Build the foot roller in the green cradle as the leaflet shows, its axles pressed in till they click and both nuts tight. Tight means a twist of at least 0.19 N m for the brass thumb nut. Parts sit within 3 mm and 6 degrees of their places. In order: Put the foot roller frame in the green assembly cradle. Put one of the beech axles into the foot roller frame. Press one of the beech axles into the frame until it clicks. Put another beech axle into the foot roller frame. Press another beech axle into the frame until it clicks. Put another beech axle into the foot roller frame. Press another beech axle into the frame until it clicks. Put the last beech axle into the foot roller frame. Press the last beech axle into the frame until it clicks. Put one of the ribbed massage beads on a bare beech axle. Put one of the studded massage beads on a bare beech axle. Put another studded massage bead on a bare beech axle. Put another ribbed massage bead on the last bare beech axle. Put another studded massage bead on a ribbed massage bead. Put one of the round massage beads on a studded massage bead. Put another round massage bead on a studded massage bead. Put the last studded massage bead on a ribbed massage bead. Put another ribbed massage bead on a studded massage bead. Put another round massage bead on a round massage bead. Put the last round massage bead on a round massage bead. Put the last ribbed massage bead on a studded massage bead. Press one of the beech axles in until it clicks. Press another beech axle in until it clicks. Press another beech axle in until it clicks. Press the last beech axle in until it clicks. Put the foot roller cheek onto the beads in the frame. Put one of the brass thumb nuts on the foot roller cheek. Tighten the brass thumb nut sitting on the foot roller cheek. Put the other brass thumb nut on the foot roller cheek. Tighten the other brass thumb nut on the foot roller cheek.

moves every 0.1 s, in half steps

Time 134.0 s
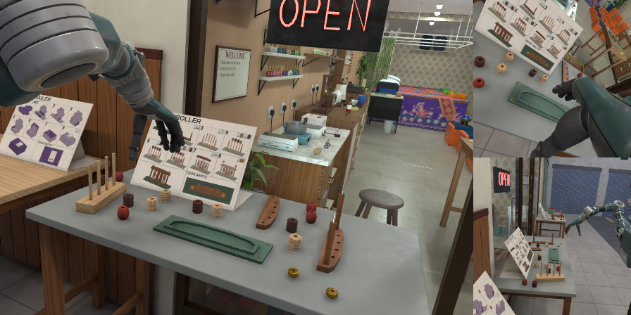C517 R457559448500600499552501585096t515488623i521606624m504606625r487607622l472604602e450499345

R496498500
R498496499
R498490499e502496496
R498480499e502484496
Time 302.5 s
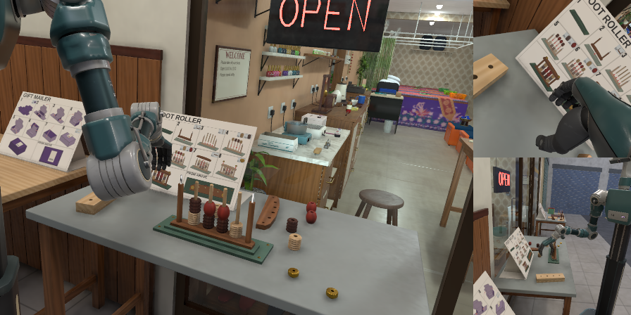C517 R445594511501600500509500600062t515508624i521585625m504585625r487586622l472588609e451557406

B465452500
B463450500
B462448500
B461446499
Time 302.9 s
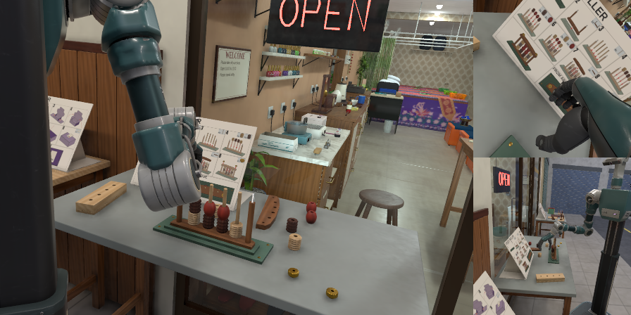C517 R471594504501600500509500600062t515508624i521585625m504585625r487586622l472588609e475557399

B459445500
B458444500
B458443500
B458443499
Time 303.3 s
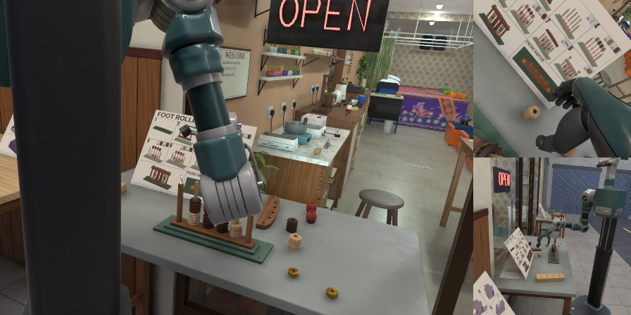C517 R499594496501600500509500600062t515508624i521585625m504585625r487586622l472588609e503557392

B458443500
B459444500
B460444500
B460446500
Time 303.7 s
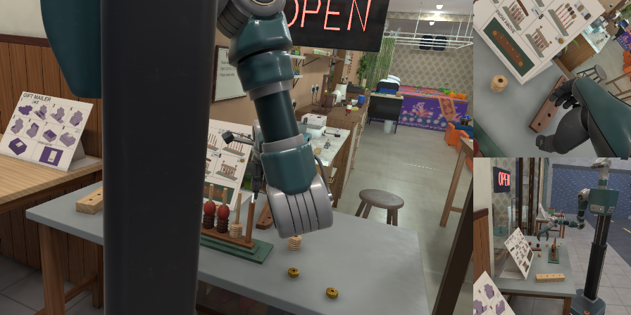C517 R526594488501600500509500600062t515508624i521585625m504585625r487586622l472588609e531557384

B461447500
B462449500
B464451500
B467454500
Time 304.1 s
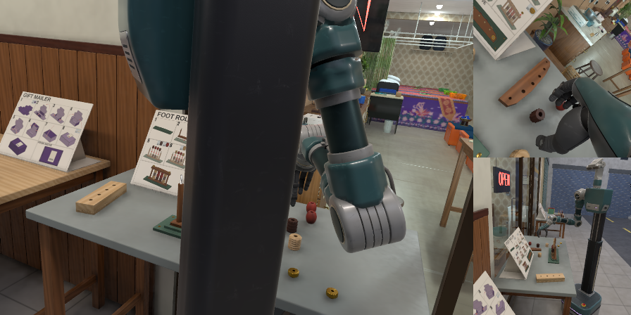C517 R551594481501600500509500600062t515508624i521585625m504585625r487586622l472588609e556557377

B469458500
B471461500
B473464500
B476468500
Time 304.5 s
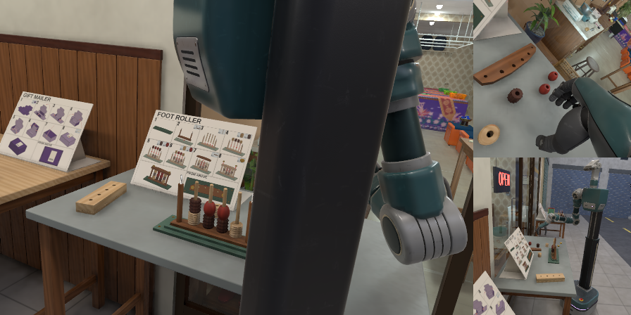C517 R570594476501600500509500600062t515508624i521585625m504585625r487586622l472588609e576557371

B479472500
B483476500
B486480500
B489485500
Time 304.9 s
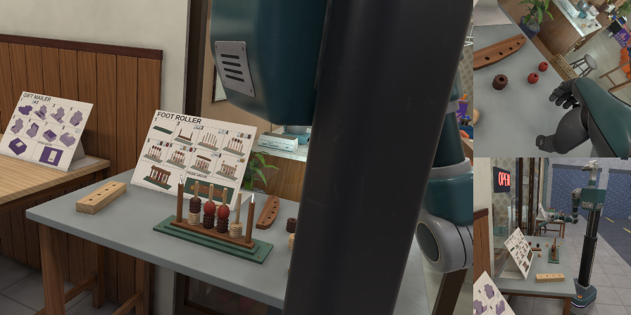C517 R582594473501600500509500600062t515508624i521585625m504585625r487586622l472588609e588557368

B492489500
B496494500
hold
hold
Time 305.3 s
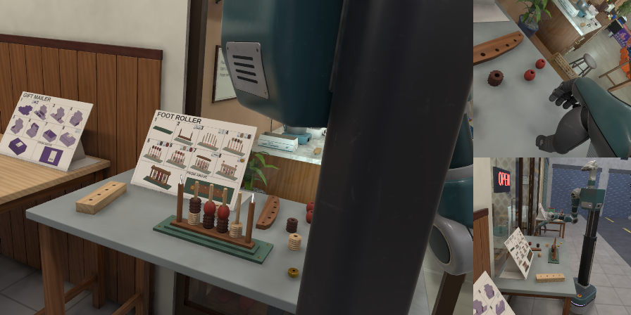C517 R584594472501600500509500600062t515508624i521585625m504585625r487586622l472588609e592557367

R476506513500502500500e497504516
R452516526e498508532
R424530543500504500500e476518551
R405542554500506500500e466520566
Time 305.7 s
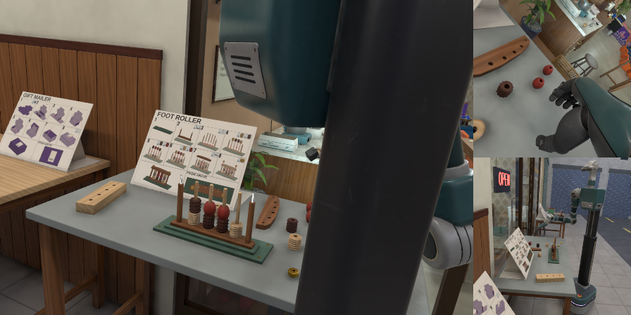C517 R576597477501600500510500599062t515508624i521585625m504585625r487586622l472588609e590559373

R392546559499508502500e460518574
R397544557499506502500e465514574
R422540543502504501500e469510556
R452534526502504501500e483504536
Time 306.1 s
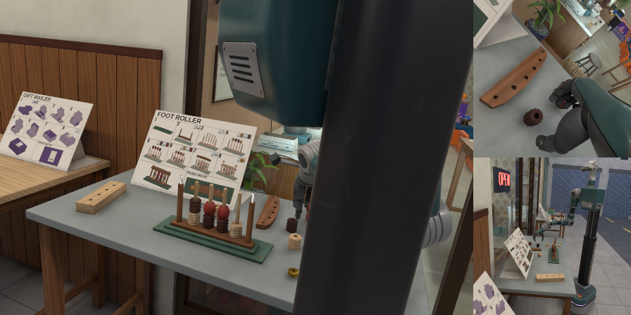C517 R554608490500600500515500599062t515508624i521585625m504585625r487586622l472588609e582563387

R478520509e496500518
hold
R499498497
hold
hold
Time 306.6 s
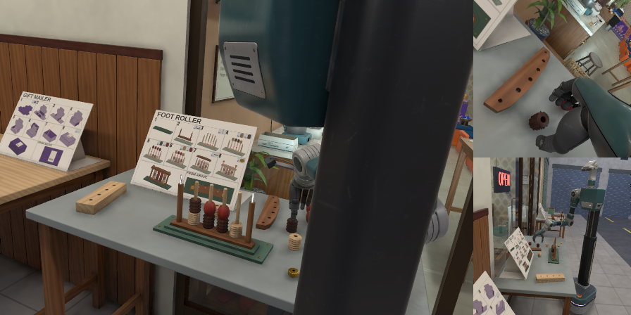C517 R553609490500600500516500599062t515508624i521585625m504585625r487586622l472588609e581563389

hold
hold
hold
R500498496
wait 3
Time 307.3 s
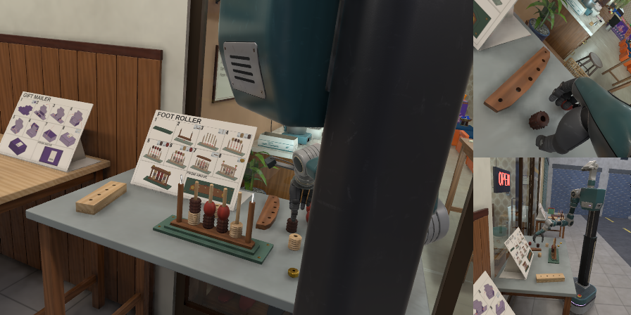C517 R553609490500600500516500599062t515508624i521585625m504585625r487586622l472588609e581563389

R499524502t500506500i500495500m500494500r500494500l500496500
R501548503t500512500i500489500m500489500r500489500l500490500
R500556500t500512500i500488500m500488500r500488500l500490499
R499546497t500511500i500488500m500488500r500488500l500490499e508498506
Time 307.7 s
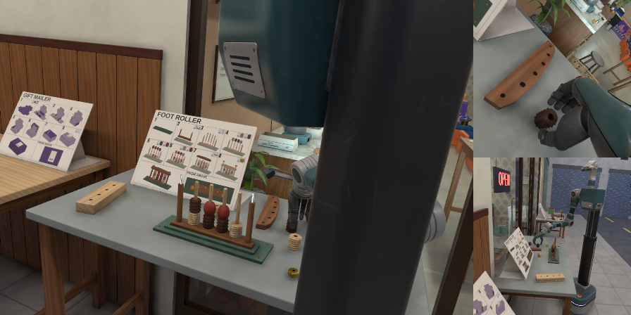C517 R553618491500600500516500599040t515519625i521574626m504574625r487575622l472578609e580563389

R499526497t500509500i500494500m500495500r500495500l500491500e512496508
Rt500503500i500495500m500495500r500495500l500494500e509498504
R499500497t500503500i500497500l500496500
Rt500502499m500499499r500493500l500495500
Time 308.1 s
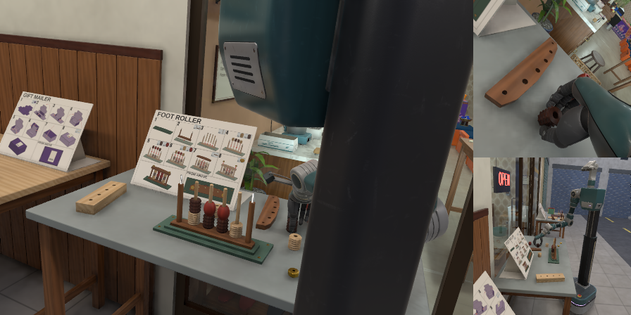C517 R553620491500600500516500599031t515523625i521569626m504569626r487569622l472570609e582563390

Rt501508498i500496499m500499499r500495500
Rt501513497i500494498m500497499
Rt501512497
R499494497t500508499r500498500l500498500
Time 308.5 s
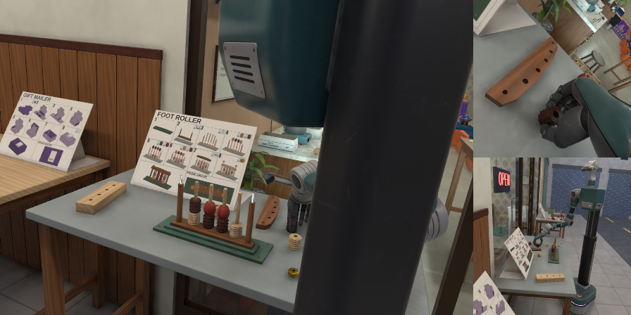C517 R553620491500600500516500599028t515526624i521569625m504569625r487564622l472566609e582563390

R498472499m500496499
R496444498r500499500
R490414493t501508498m500497499
R478400485
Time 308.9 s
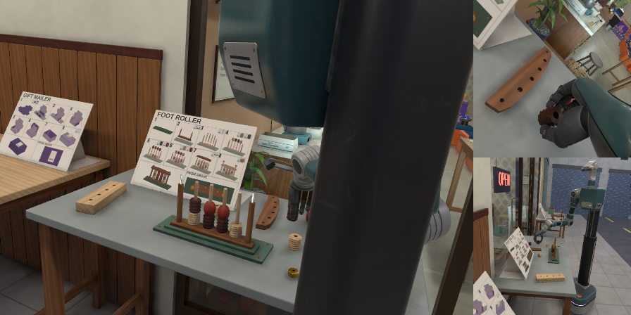C517 R552608490500600500516500599028t515525624i521568625m504569625r487563622l472564609e582562389

R448408466e497500501
R417424447t501509498m500497499e497500505
R400432436t501512497i499493499m500496499e488502506
R398432436e480504515
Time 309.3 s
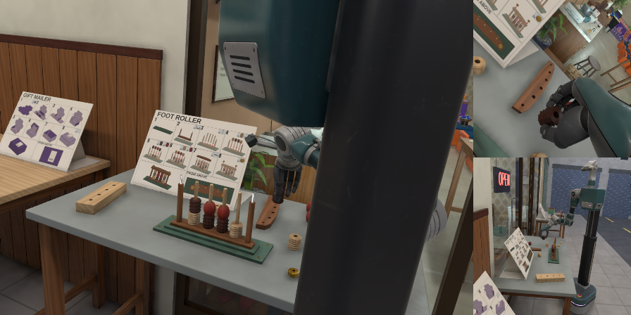C517 R536591480500600501516499599028t515525624i521568625m504569625r487563622l472564609e581563389

R398434436i499492498r500499500e479502530
R398436436i500492498e474500541
R401436439t501510498e467498551
R408444443i500493499e455500543
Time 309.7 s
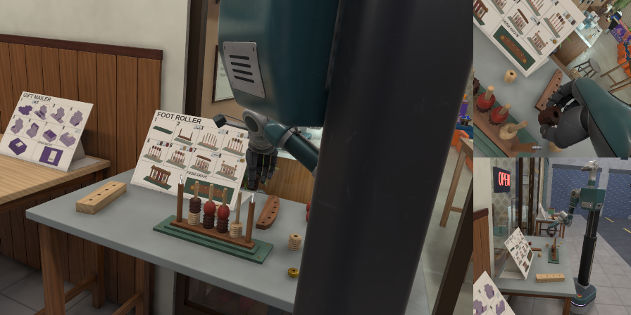C517 R516578468500600501516499599028t515525624i521568625m504568625r487562622l472564609e576563396

R438480459e466502519
R468514478497498501500t501509498
R491522491i499494498
Rt501507498
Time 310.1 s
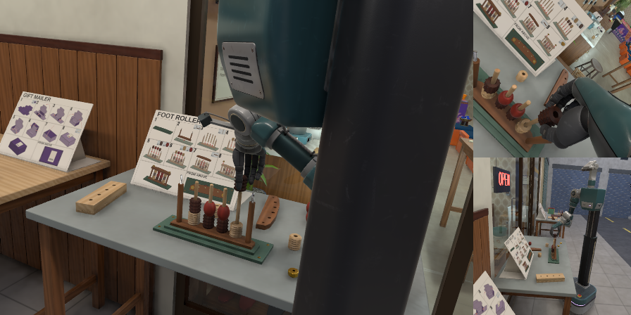C517 R510579464500600500515500599028t515525624i521568625m504568625r487562622l472564609e572563398

Rt500507499i499495499m501497499
hold
Rt501512498i500494499m500497499
hold
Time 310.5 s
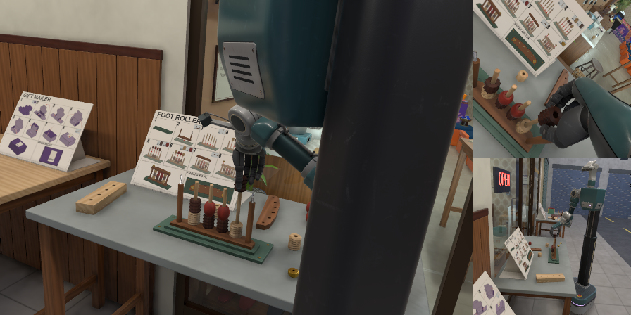C517 R510579464500600500515500599028t515525624i521568626m504568625r487562622l472564609e572563398

R501504498t501509498
R502514501503500499500t500506499i500495499e517496506
R504522502504500500500t500505499i499496499m501498500e523496507
R502522501t500504499e517498501
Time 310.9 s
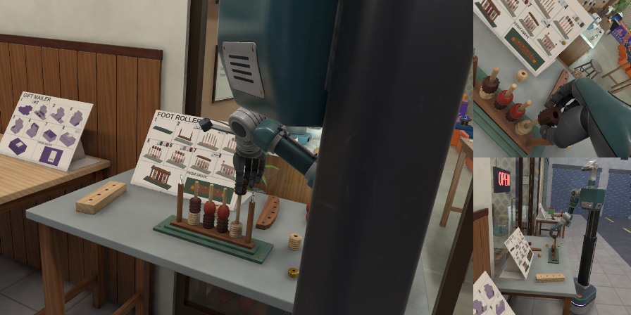C517 R510582465500600501515499599029t515525624i521568626m504568625r487562622l472564609e574563399

R499526497i499497499e510500494
R497536496t500504499e507500490
R500546496t500505499e511500487
R502552496t501507499i500496499e511500487
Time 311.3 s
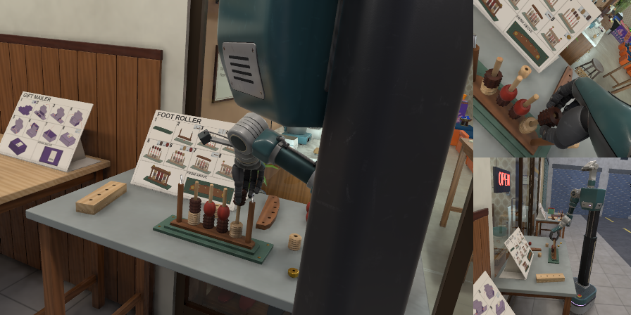C517 R510590465500600501515499599029t515524624i521568625m504568626r487562622l472564609e576563397

R501554498t501509498i500495499m500497499e510500489
R499554497e507500490
R499552497e504500491
R499548497e503498493
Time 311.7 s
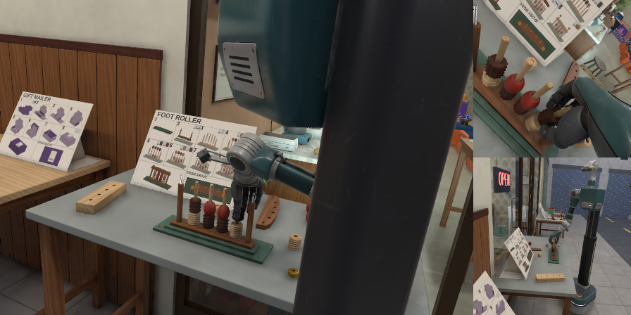C517 R510600465500600501515499599028t515525624i521568625m504568626r487562622l472564609e578563395

R499534497
R499516497
hold
Rt500510498i500494499m500497499
Rt500511498i500493499m500496499
Rt500505499i500497499m500498499
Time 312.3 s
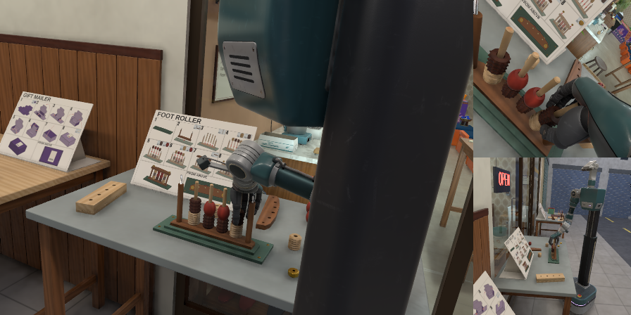C517 R510604465500600502515498599028t515525624i521568625m504568625r487562622l472564609e578563394

Rt501500500i499500500m501500500
Rt500499500i500501500m500501500r500501500l500501500
Rt500498500i500502500m500502500r500502500l500502500
Rt500498500i500502500m500503500r500503500l500503500
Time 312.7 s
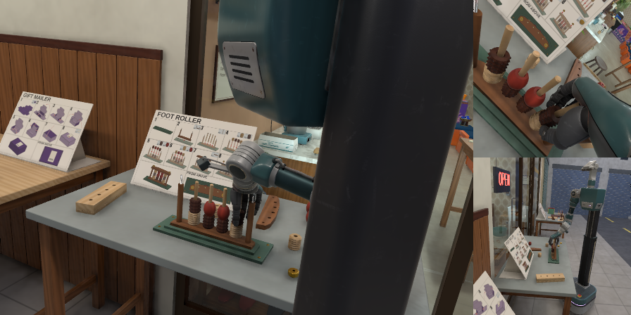C517 R510605465500600502515498599032t515523624i521570626m504570625r487563622l472566609e578563394

Rt500497500i500503500m500503500r500504500l500504500
Rt500492500i500509500m500509500r500511500l500512500
Rt500487500i500513500m500513500r500518500l499519500
Ri500512500m500512500r500515500l500517500
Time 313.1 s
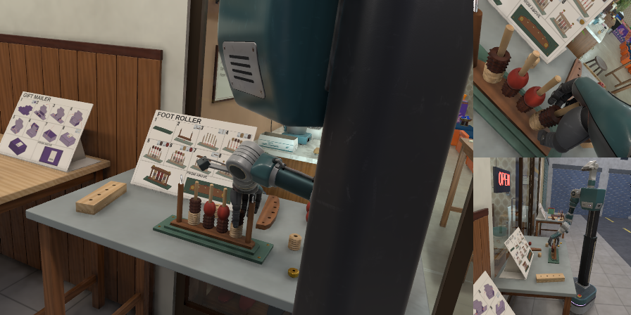C517 R510605465500600502515498599053t515513624i521580626m504581625r487577622l471582610e578563394

Rt500493500r500512500l501510500
Ri500503500m500503500
hold
Rl500501500
Rl500502499
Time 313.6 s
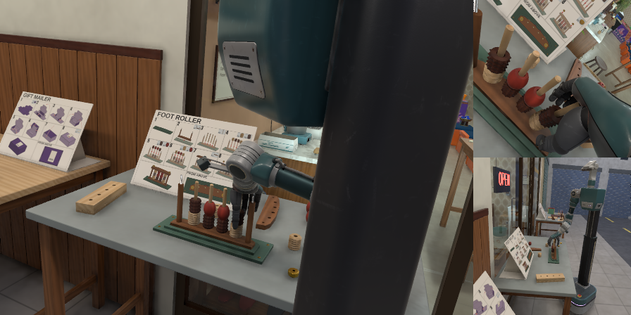C517 R510605465500600502515498599062t515508624i521585626m504585625r487586622l472588609e578563394

hold
hold
R499486497l499503499
R499462497l499503499
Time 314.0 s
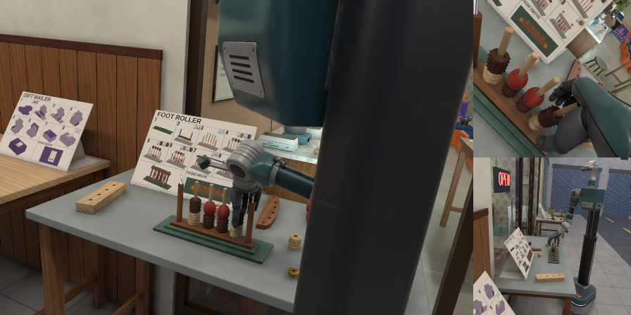C517 R510603464500600502515498599062t515508624i521585626m504585625r487586622l473587610e578563394

R498432499
R498410499
R496396498e482500529
R496392500e476498537
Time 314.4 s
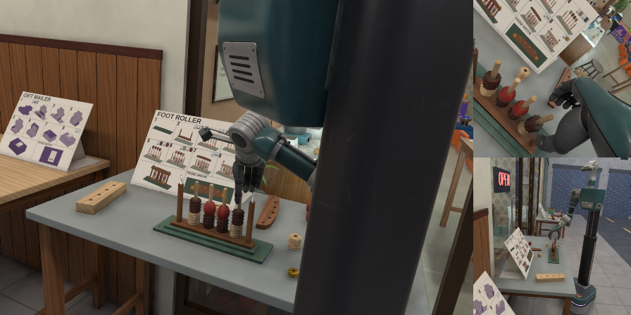C517 R510587465500600502515498599062t515508624i521585626m504585625r487586622l473587610e576563397

R489414523e463496549
R475452561498500499500e453492562
R462494593e454484578
R456520610e476468602
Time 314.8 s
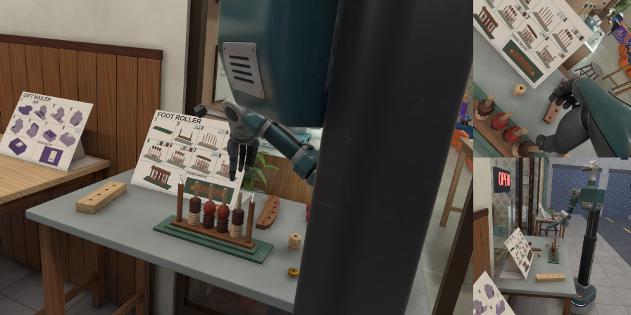C517 R506576476500600501515499599062t515508624i521585626m504585625r487586622l473587610e567561409

R457534613500502500500e486460604
R460538612499502502500e478456596
R462552597e475462575
R470570577e473474547
